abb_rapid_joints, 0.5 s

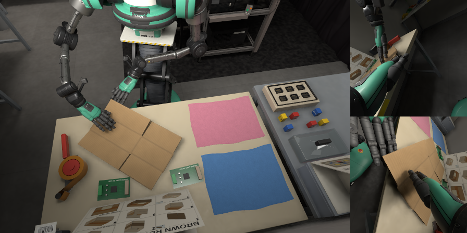R joints 25 40 -34 93 62 -70 -60, 460 -205 831, 12 -22 -97, 16 97 -20, 30, tips 56 104 74, 26 144 95, 3 154 101, -18 145 97, -39 121 88. L joints -6 14 -58 112 -21 -55 31, 265 -101 802, 12 -9 -99, -82 55 -15, 28, tips 56 -104 74, 27 -144 97, 5 -151 105, -17 -144 99, -39 -121 88. Torso joints 341. Base. Camera 898 269 1711, -51 -7 -86, -14 99 0
T_ROB_R: MoveAbsJ [24.9,40.2,-34.1,92.6,62.4,-69.9,-60.3], vmax, fine, tool0;
T_ROB_R: g_MoveTo 30.4;
T_ROB_R: Set_thumb [56.1,103.8,74.4];
T_ROB_R: Set_index [25.7,144.4,95.4];
T_ROB_R: Set_middle [3.3,154.0,101.0];
T_ROB_R: Set_ring [-17.6,145.2,97.1];
T_ROB_R: Set_little [-39.1,120.5,88.4];
T_ROB_L: MoveAbsJ [-6.0,14.0,-57.8,112.1,-20.9,-55.0,31.0], vmax, fine, tool0;
T_ROB_L: g_MoveTo 28.2;
T_ROB_L: Set_thumb [55.8,-104.1,74.1];
T_ROB_L: Set_index [27.0,-143.6,96.9];
T_ROB_L: Set_middle [4.7,-150.8,105.4];
T_ROB_L: Set_ring [-17.3,-143.7,99.2];
T_ROB_L: Set_little [-39.3,-121.0,87.8];
Set_torso [340.5];
Set_base [0.0,0.0,0.0];

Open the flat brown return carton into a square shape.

T_ROB_R: MoveAbsJ [26.6,39.0,-37.5,91.2,57.2,-72.0,-58.1], vmax, fine, tool0;
T_ROB_R: g_MoveTo 15.7;
T_ROB_R: Set_thumb [56.1,104.1,74.6];
T_ROB_R: Set_index [27.4,140.6,99.6];
T_ROB_R: Set_middle [12.1,134.7,118.0];
T_ROB_R: Set_little [-40.2,123.0,84.8];
T_ROB_L: MoveAbsJ [-5.8,14.0,-57.7,113.5,-22.1,-54.8,30.7], vmax, fine, tool0;
T_ROB_L: Set_thumb [55.3,-103.4,74.3];
T_ROB_L: Set_index [26.8,-143.4,97.3];
T_ROB_L: Set_middle [4.7,-154.2,100.7];
T_ROB_L: Set_ring [-19.3,-154.3,82.7];
T_ROB_L: Set_little [-40.2,-123.0,84.8];
